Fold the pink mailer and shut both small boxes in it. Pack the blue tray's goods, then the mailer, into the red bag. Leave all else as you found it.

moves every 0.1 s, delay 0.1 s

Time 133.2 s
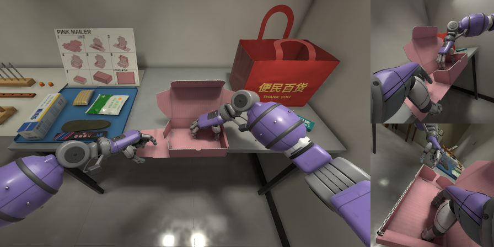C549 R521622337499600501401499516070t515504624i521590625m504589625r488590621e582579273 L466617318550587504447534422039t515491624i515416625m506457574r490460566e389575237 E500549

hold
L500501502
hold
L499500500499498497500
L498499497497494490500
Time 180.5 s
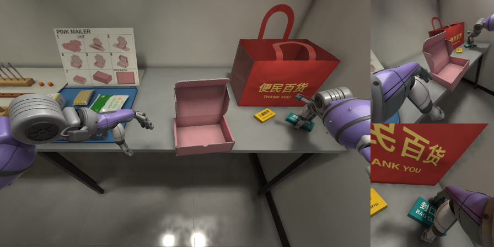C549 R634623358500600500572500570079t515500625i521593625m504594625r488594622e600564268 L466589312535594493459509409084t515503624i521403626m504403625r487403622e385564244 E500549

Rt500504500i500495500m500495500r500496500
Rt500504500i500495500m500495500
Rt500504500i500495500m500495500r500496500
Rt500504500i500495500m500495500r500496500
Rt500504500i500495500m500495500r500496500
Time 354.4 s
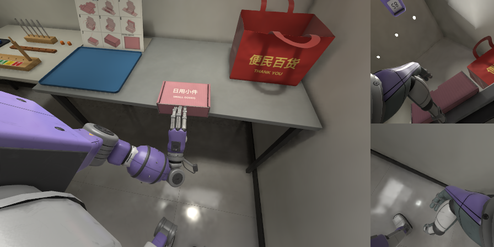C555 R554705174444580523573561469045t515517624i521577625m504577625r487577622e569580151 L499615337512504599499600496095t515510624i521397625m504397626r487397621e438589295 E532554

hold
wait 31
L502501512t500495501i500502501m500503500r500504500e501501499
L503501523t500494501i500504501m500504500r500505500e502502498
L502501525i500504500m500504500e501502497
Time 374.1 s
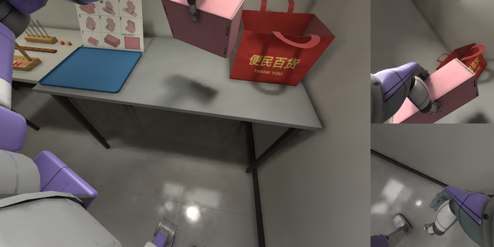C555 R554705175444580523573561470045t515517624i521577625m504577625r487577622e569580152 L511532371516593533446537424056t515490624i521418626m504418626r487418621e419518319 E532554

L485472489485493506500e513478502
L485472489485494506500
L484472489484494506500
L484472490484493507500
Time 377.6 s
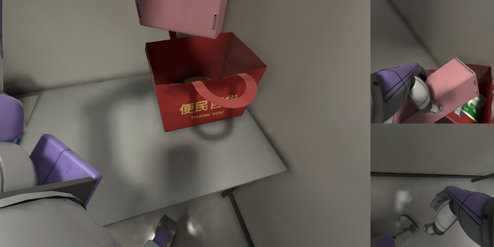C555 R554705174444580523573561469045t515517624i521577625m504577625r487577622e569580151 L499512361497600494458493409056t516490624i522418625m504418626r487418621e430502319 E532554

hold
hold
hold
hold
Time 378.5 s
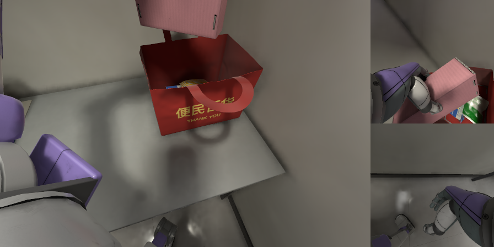C555 R554705175444580523573561470045t515517624i521577625m504577625r487577622e569580152 L499512361497600494458494409056t516490624i521418625m504418626r487418621e430502320 E532554

hold
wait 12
L507515500500494500500
L515531500499487500500
L519538500499485500500
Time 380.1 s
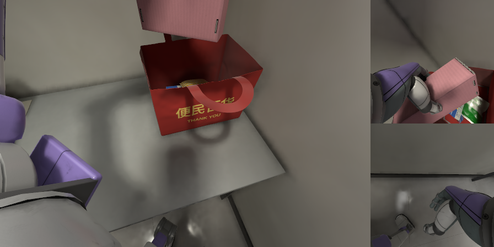C555 R554705175444580523573561470045t515517624i521577625m504577625r487577622e569580152 L501516361498600494464494407056t515490624i521418625m504418626r487418621e430503321 E532554

L518536500499485500500
L517536499499485500500
L517537499499486500500e515506506
L516537499498486500500
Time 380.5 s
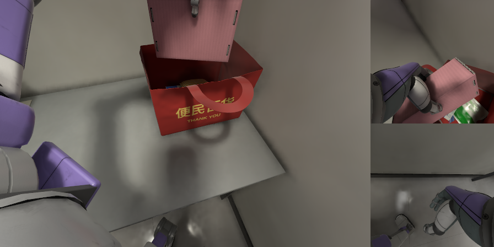C555 R554705175444580523573561469045t515517624i521577625m504577625r487577622e569580152 L509533360499600492486492401056t515490624i521418625m504418626r487418621e435507324 E532554

L514537498497486500500
L509538497496486500500
L504539496494486499500
L501539496493487499500
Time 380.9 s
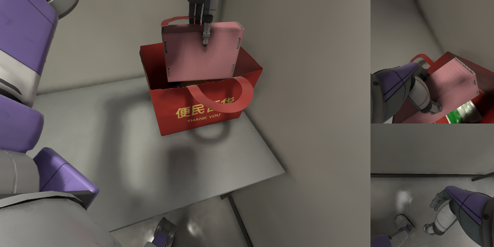C555 R554705175444580523573561469045t515517624i521577625m504577625r487577622e569580152 L514550359501599486508486401056t515490624i521418625m504418626r487418621e441512326 E532554

L500538496493488499500e504513503
L500535496495492499500e503511502
L500530497497496500500
L500527498499499500500
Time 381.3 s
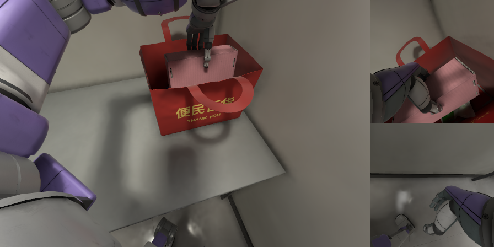C555 R554705175444580523573561470045t515517624i521577625m504577625r487577622e569580151 L514566357505598478522478405056t515490624i521418625m504418626r487418621e443518327 E532554

L501525499
L500525499
L500524499
L500514499
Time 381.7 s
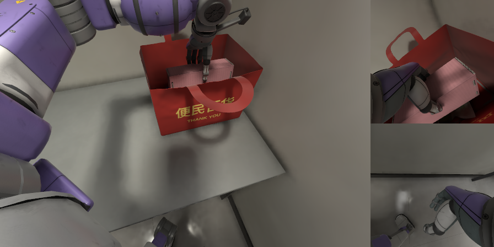C555 R554705174444580523573561469045t515517624i521577625m504577625r487577622e569580151 L514577356505597478523477405056t515490624i521418625m504418626r487418621e443524328 E532554

L500504500
hold
hold
hold
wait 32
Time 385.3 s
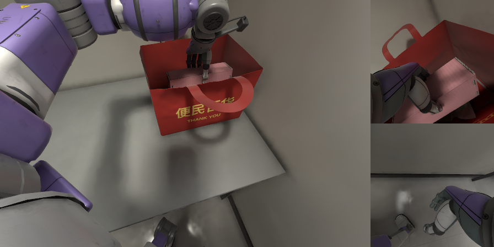C555 R554705175444580523573561470045t515517624i521577625m504577625r487577622e569580151 L514580356505597478523477405056t515490624i521418625m504418626r487418621e443525328 E532554

L500502500
L500504500
L500505500
L500505500
L500505500
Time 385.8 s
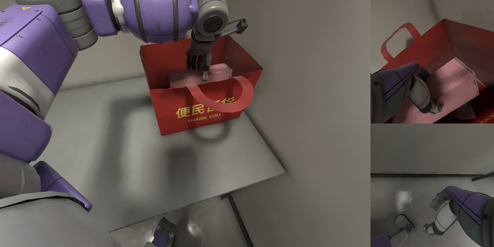C555 R554705174444580523573561470045t515517624i521577625m504577625r487577622e569580151 L514581356505597478523478405056t515490624i521418625m504418626r487418621e443526328 E532554

L500505500
L500505500t499470494i499517498r501505499
L500505500
L500505500e500499500
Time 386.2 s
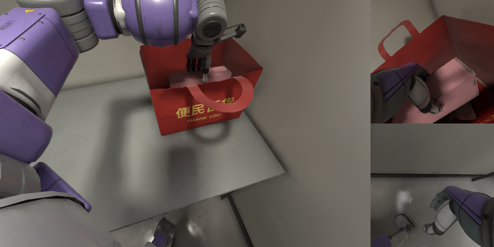C555 R554705175444580523573561470045t515517624i521577625m504577625r487577622e569580151 L514583356505597478523477405056t515490624i521418625m504418626r487418621e443527328 E532554

L500506500e501499500
L500506500
L500499500
Lt501469494
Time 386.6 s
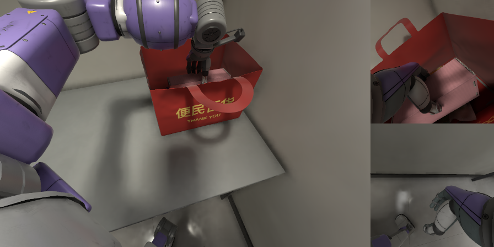C555 R554705175444580523573561470045t515517624i521577625m504577625r487577622e569580152 L515586357505597478523478405056t514490624i521419625m504418626r488418621e443528328 E532554

hold
hold
hold
hold
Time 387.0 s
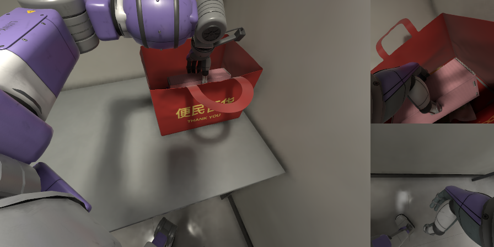C555 R554705175444580523573561470045t515517624i521577625m504577625r487577622e569580152 L515585356505597478523477405056t515490624i521419625m504418626r488418621e443527328 E532554

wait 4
Lt501478497i499512499m500507499r500503500
Lt500494500i500503500m500502500r500501500
Lt500501500i500499500m500499500r500499500
Lt500501500i500499500m500499500r500499500
Lt500501500i500498500m500498500r500498500
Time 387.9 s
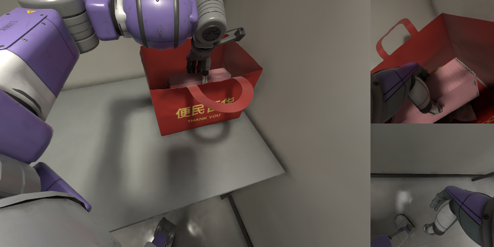C555 R554705175444580523573561470045t515517624i521577625m504577625r487577622e569580152 L515585356505597478523477405060t515492624i521417625m504417626r488417621e443527328 E532554

Lt500501500i500498500m500497500r500497500
Lt500505500i500494500m500494500r500494500
Lt500509500i500489500m500490500r500489500
Lt500510500i500489500m500490500r500489500
Lt500506500m500493499
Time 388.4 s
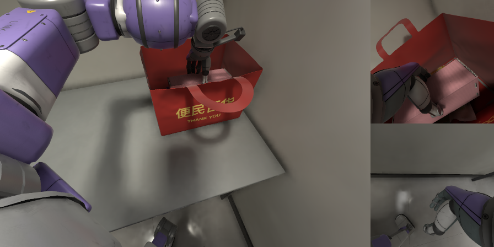C555 R554705175444580523573561470045t515517624i521577625m504577625r487577622e569580152 L515585356505597478523477405072t515498624i521410625m504410626r488410621e443527328 E532554

hold
hold
Lt500499500
hold
hold
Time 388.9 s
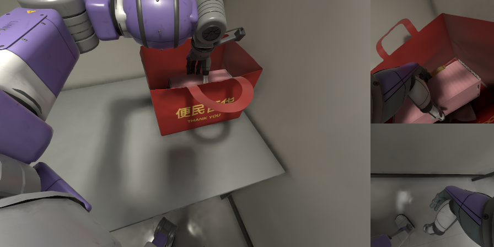C555 R554705175444580523573561470045t515517624i521577625m504577625r487577622e569580152 L515585356505597478523477405085t515503624i521403625m504403625r487403621e443527328 E532554

hold
L499498500
L499489502
L499480504
L499476505
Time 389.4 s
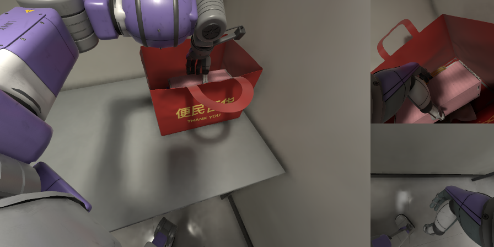C555 R554705175444580523573561470045t515517624i521577625m504577625r487577622e569580152 L514583357505597478523477405085t515503624i521403625m504403625r487403621e443527328 E532554

L498475505
L497471504501501500500
L496466502501502500500
L494462499502503501500e495482498
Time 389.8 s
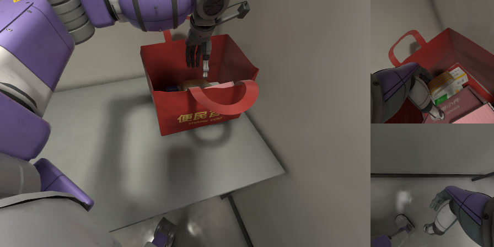C555 R554705175444580523573561470045t515517624i521577625m504577625r487577622e569580152 L514572359506598479522478405084t515503624i521403625m504403625r487403621e442522328 E532554

L493459497503504501500e496480497
L492458496503504501500e494481496
L491459496502504501500
L488459492502506501500
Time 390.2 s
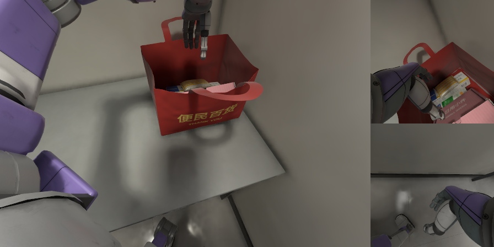C555 R554705175444580523573561470045t515517624i521577625m504577625r487577622e569580152 L511554358504598482517482403084t515503624i521403625m504403625r487403621e440514326 E532554

L485461487502508500500
L480465483501509500500
L476467479501510500500
L474470477501510501500
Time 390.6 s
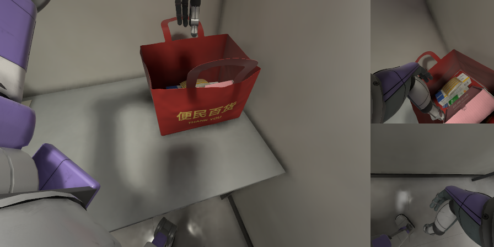C555 R554705175444580523573561470045t515517624i521577625m504577625r487577622e569580151 L504537353501599485506485401084t515503624i521403625m504403625r487403621e433509323 E532554

L475473477501510501500e476492488
L485484486500507500500
L495494495
hold
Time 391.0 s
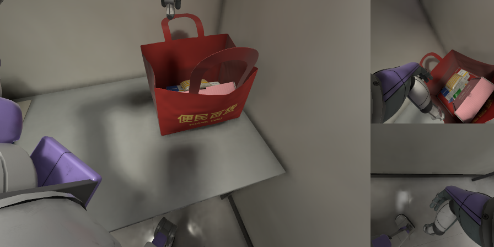C555 R554705175444580523573561470045t515517624i521577625m504577625r487577622e569580152 L494526344499599487493487401084t515503624i521403625m504403625r487403621e424506319 E532554

hold
hold
hold
hold
